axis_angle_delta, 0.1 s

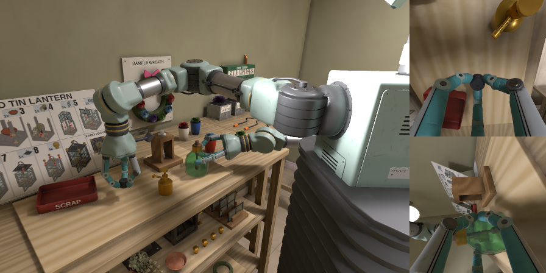R 321 438 76, -1 98 -21, -50 -19 -85, 49, tips 0 -8 147, 9 3 147, -69 39 148. L 132 651 68, 0 0 -100, -36 -93 0, 21, tips 0 19 146, 17 -9 146, -15 -9 146. Base. Camera -471 429 450, 93 -1 -37, 0 -100 2

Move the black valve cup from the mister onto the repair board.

right position: 0.0 0.0 0.0; gripper: 3.4; thumb: 0.0 0.1 0.0; index: -1.3 0.6 -0.5; middle: 1.7 -0.9 0.5
left position: -0.1 0.0 -3.8; rotation: -0.04 0.44 0.90 0.3; gripper: 0.6; thumb: 0.0 -1.1 -0.5; index: -1.3 0.9 -0.7; middle: 1.3 0.8 -0.7
base: 0.0 0.0 0.0
